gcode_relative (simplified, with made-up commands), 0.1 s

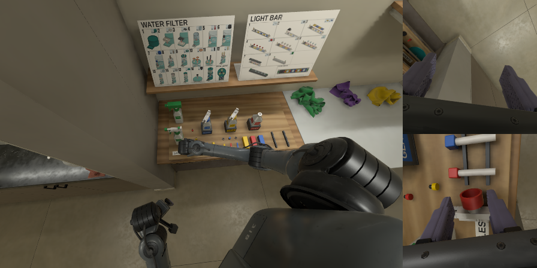R 445 -268 912, 6 -36 -93, -77 58 -27, 49. L 310 91 1078, 0 0 -100, 0 100 0, 94. Base. Head -50 65. Camera 199 -47 1815, 28 -33 -90, -77 -64 0

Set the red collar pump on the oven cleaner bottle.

T1 G91 G1 X0.2 Y-1.6 Z-6.8
